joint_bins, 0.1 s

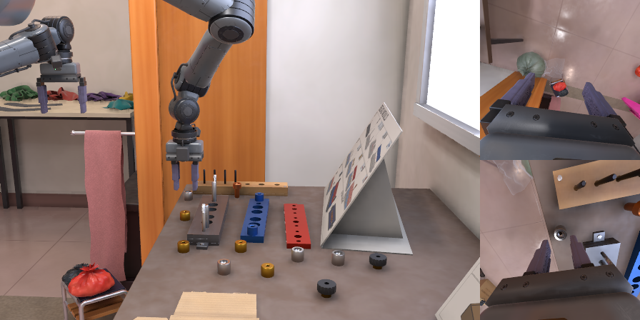R joints 44 60 -81 86 -57 -19 -65, 387 -406 46, -1 0 -100, -11 -99 0, 40. L joints 26 -13 -42 86 21 -115 25, 457 -76 249, 0 0 -100, 0 100 0, 94. Torso joints 561. Base. Camera -973 -480 466, 97 -5 -25, -5 -100 0

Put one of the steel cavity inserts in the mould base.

129 127 128 126 127 129 128 108 128 128 128 128 128 128 128 255 128 128 128 128
